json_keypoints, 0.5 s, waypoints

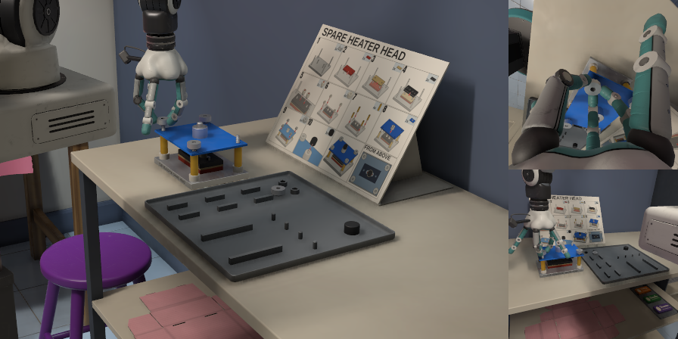R 524 282 106, 0 0 -100, 80 -61 0, 22, tips 0 -19 146, 99 -33 140, 11 15 147, -12 15 147, -100 -32 140. Base. Camera -484 -1125 645, 63 69 -36, 74 -67 1
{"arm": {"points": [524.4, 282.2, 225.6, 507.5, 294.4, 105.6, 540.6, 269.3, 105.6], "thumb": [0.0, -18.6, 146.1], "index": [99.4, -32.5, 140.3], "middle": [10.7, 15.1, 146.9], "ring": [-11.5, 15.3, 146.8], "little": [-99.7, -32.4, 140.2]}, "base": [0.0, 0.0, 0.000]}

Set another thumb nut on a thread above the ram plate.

{"arm": {"points": [524.4, 282.3, 215.6, 513.2, 290.0, 95.6, 534.8, 273.7, 95.6], "thumb": [0.0, -11.7, 143.2], "index": [99.4, -31.5, 140.3], "middle": [6.6, 10.0, 143.8], "ring": [-6.5, 10.1, 143.8], "little": [-100.3, -32.7, 140.0]}, "base": [0.0, 0.1, 0.000]}
